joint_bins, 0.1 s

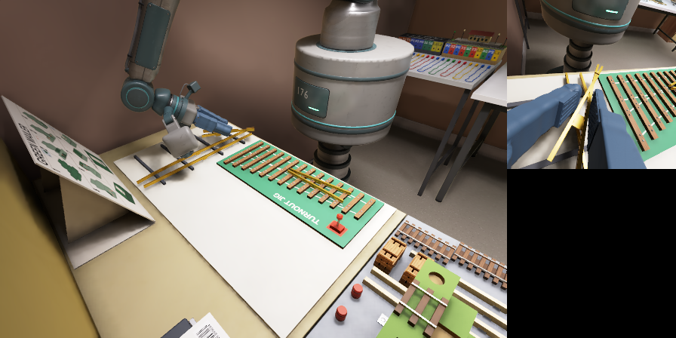R joints 12 71 82 5 84 3, 426 -57 742, -79 26 -55, 31 95 1, 15. Torso joints 172. Base. Camera 744 575 1126, -43 -67 -60, -83 56 -2

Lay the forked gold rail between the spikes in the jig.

129 126 134 139 123 132 28 128 128 128 128
